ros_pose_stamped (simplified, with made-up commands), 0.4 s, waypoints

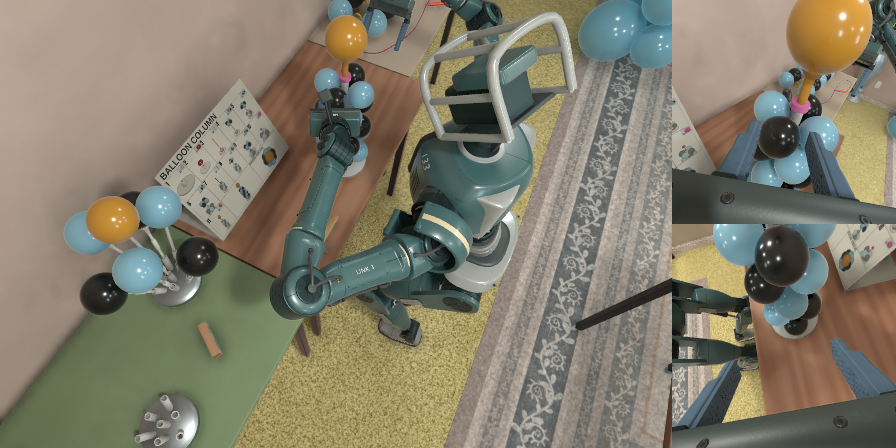R 393 -307 343, 0 60 -80, 100 -1 -1, 91. L 380 6 402, 45 -84 -31, -88 -47 0, 45. Base. Camera 54 639 1144, 21 -41 -89, -89 -46 0
right_pose: {position: {x: 0.3932, y: -0.3075, z: 0.3429}, orientation: {x: -0.675, y: -0.667, z: -0.222, w: 0.227}}
right_gripper: {position: 0.0912}
left_pose: {position: {x: 0.3799, y: 0.0060, z: 0.4025}, orientation: {x: 0.694, y: -0.417, z: 0.503, w: 0.302}}
left_gripper: {position: 0.0451}
base: {forward: 0.0000, left: 0.0000, turn_left: 0.000}

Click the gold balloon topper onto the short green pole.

right_pose: {position: {x: 0.3936, y: -0.3077, z: 0.3425}, orientation: {x: -0.675, y: -0.667, z: -0.221, w: 0.227}}
left_pose: {position: {x: 0.3773, y: 0.0206, z: 0.4014}, orientation: {x: 0.694, y: -0.419, z: 0.502, w: 0.302}}
base: {forward: -0.0001, left: 0.0000, turn_left: 0.000}
